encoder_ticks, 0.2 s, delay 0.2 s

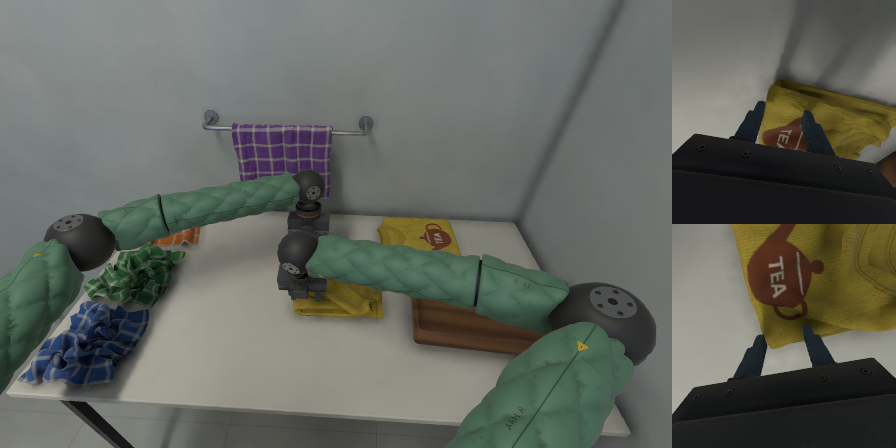R joints 106 51 -108 124 -98 76 74, 684 -190 57, 23 0 -97, 0 -100 0, 51. L joints 92 5 -91 70 99 -93 -115, 842 -181 58, -14 0 -99, 0 -100 0, 51. Torso joints 486. Base. Camera 146 -282 745, 77 3 -64, 5 -100 2
3258,2626,820,3456,932,2911,2886,51,3093,2110,1014,2844,3172,990,736,51,486,0,0,2048

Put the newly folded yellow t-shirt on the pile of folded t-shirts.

3245,2625,815,3459,909,2904,2896,51,3083,2107,1011,2842,3164,997,737,51,486,0,0,2048
